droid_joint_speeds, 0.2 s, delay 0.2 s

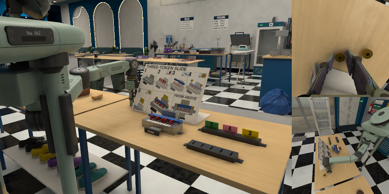R joints -18 101 93 50 80 95 -117, 894 -90 24, 0 0 -100, 99 -10 0, 35. Torso joints 572. Base. Camera -380 -508 415, 94 24 -26, 24 -97 -3

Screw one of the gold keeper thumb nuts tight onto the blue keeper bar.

[0.00, 0.00, 0.00, 0.00, 0.00, 0.00, 0.00, 1.00, 0.000, 0.000, 0.000, 0.00]
